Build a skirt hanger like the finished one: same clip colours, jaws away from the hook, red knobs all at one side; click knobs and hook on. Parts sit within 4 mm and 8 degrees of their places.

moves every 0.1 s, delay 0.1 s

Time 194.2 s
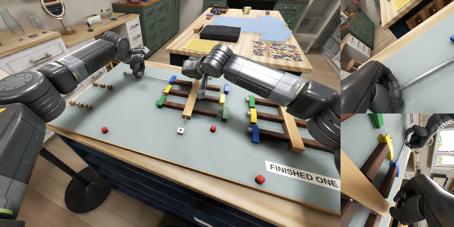C546 R525586388534570562412500548003t515533624i516560626m506544574r490540566l479539560e586554292 L461595405501600500476500403000t517461605i519448608m507455563r490457556l478458551e421550310

L511497493
L513498494
L511498495
hold
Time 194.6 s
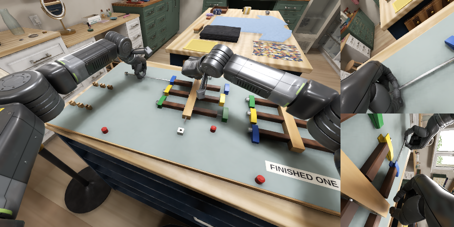C546 R525585388534570562412500548003t515533624i516560626m506544574r490540566l479539560e586554292 L465595404501600500476500403000t517461605i519448608m506455563r490457556l478458551e421549310

hold
hold
L510499496499500500500t505476484i507524476
L520499493e511497503
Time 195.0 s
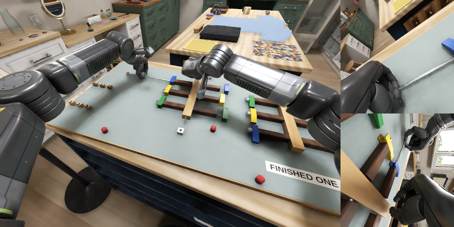C546 R525586388534570562412500548003t515533624i516560626m506544574r490540566l479539560e586554292 L466595403501600500477500403000t517461605i519448608m506455563r490457556l478458551e421549310

L530499490e513496503
L531498489e513497504
L530498489e513498503
L528499490
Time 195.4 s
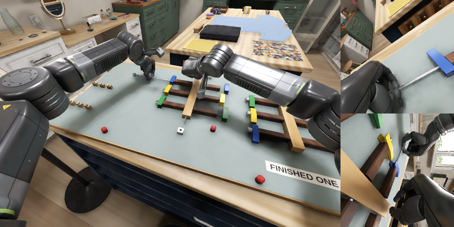C546 R525585388534570562412500548003t515533624i516560626m506544574r490540566l479539560e586554292 L476595400500600499477499403000t517461605i519448608m506455563r490457556l478458551e424548311

L522499492
L517499493
L509499496
hold
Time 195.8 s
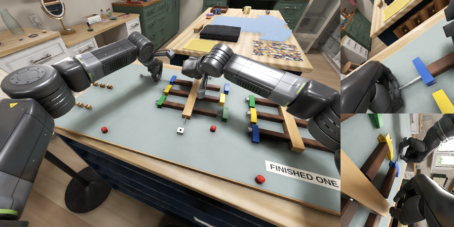C546 R525585388534570562412500548003t515533624i516560626m506544574r490540566l479539560e586554292 L484595397500600499476499403000t517461605i519448608m506455563r490457556l478458551e428547312

L500498499
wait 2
L500498498500500499500
L501498498500499499500
L502499497
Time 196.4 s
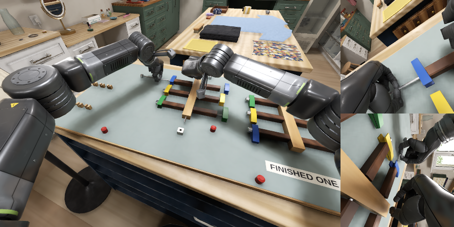C546 R525585388534571562412500548003t515533624i516560626m506544574r490540566l479539560e586554292 L485595397501600499477499403000t517461605i519448608m506455563r490457556l478458551e429547312

L504499497
L509498496
L513498494
L517498493
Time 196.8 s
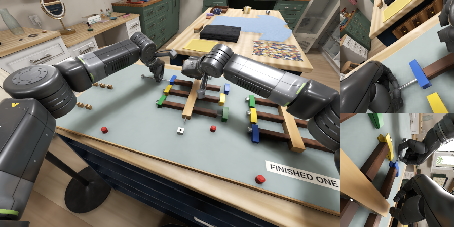C546 R525585388534571562412500548003t515533624i516560626m506544574r490540566l479539560e586554292 L487595396501600499478499403000t517461605i519448608m507455563r490457556l478458551e429547312

L518498492
L516498493
L513498494t505477485i507524475
L509498496
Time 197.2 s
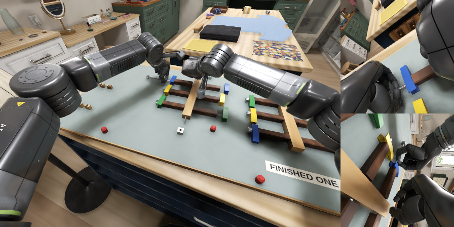C546 R525585388534571562412500548003t515533624i516560626m506544574r490540566l479539560e585554292 L493595394501600499477499403000t517461605i519448608m507455563r490457556l478458551e432547312

L507499497
hold
hold
hold
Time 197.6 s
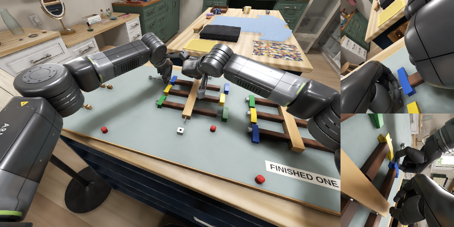C546 R525585388534571562412500548003t515533624i516560626m506544574r490540566l479539560e586554292 L495595394501600499477500403000t517461605i519448608m507455563r490457556l478458551e434547313

hold
hold
hold
L499498499
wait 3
Lt504482490i505520482
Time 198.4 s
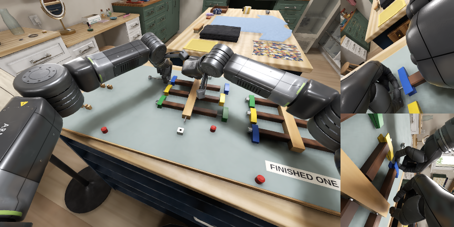C546 R525585388534571562412500548003t515533624i516560626m506544574r490540566l479539560e586554292 L495595394501600499477499403000t517461605i519448608m507455563r490457556l478458551e434547313

L500499499500500499500t501494497i502508495
L500499499500500498500t500501500i500499500
L500499499500500498500t500501500
L500498498500500498500t500502500i500498500
